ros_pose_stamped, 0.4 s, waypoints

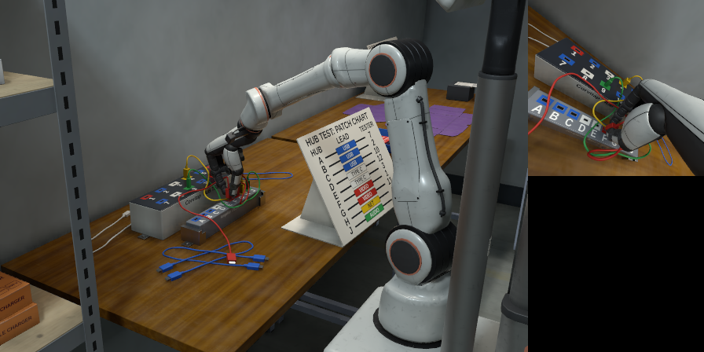R 652 -155 960, -3 -10 -99, 99 -12 -2, 0, tips 21 49 176, 24 76 178, 9 63 90, -14 59 81, -31 59 73. Base. Camera -224 1035 1560, 50 -79 -36, -84 -54 1
pose: {position: {x: 0.6515, y: -0.1551, z: 0.9602}, orientation: {x: 0.747, y: 0.662, z: -0.043, w: 0.027}}
gripper: {position: 0.0000}
thumb: {thumb_x: 0.0210, thumb_y: 0.0494, thumb_z: 0.1764}
index: {index_x: 0.0238, index_y: 0.0761, index_z: 0.1779}
middle: {middle_x: 0.0090, middle_y: 0.0628, middle_z: 0.0904}
ring: {ring_x: -0.0139, ring_y: 0.0585, ring_z: 0.0808}
little: {little_x: -0.0308, little_y: 0.0589, little_z: 0.0730}
base: {forward: 0.0000, left: 0.0000, turn_left: 0.000}

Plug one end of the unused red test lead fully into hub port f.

pose: {position: {x: 0.6486, y: -0.1548, z: 0.9565}, orientation: {x: 0.747, y: 0.663, z: -0.043, w: 0.027}}
thumb: {thumb_x: 0.0230, thumb_y: 0.0719, thumb_z: 0.1689}
index: {index_x: 0.0268, index_y: 0.0546, index_z: 0.1694}
middle: {middle_x: 0.0090, middle_y: 0.0640, middle_z: 0.0895}
ring: {ring_x: -0.0145, ring_y: 0.0606, ring_z: 0.0796}
little: {little_x: -0.0303, little_y: 0.0589, little_z: 0.0727}
base: {forward: 0.0001, left: 0.0000, turn_left: 0.000}
